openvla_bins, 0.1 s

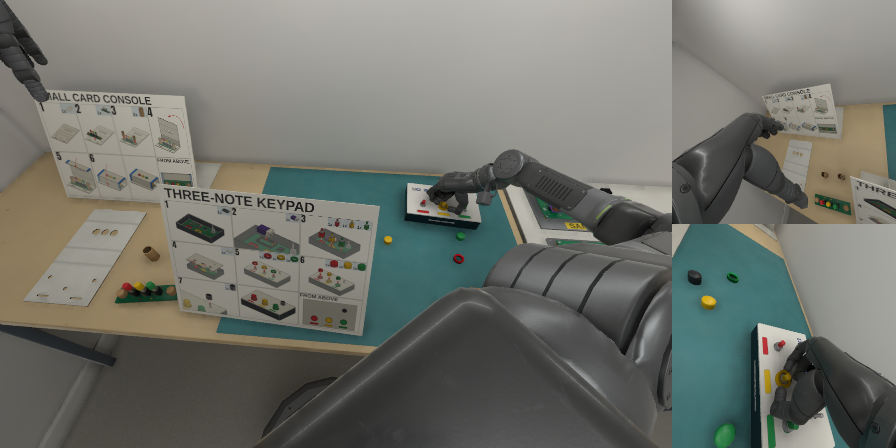R 302 -47 802, 0 60 80, -76 -52 39, 14, tips 17 25 107, 18 63 108, 6 44 74, -10 40 66, -21 39 60. L -401 -201 375, -1 61 80, 57 65 -49, 96, tips 15 12 123, 21 -106 124, 4 -106 125, -13 -107 122, -28 -104 102. Base. Head -35 52. Camera 643, 0 -61 -79

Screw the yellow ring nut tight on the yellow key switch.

128 128 128 128 142 147 0 129 131 127 129 125 127 128 128 125 128 128 126 128 128 126 128 128 128 128 128 128 255 128 128 128 128 128 128 128 128 128 128 128 128 128 128 128 128 128 128 128 128
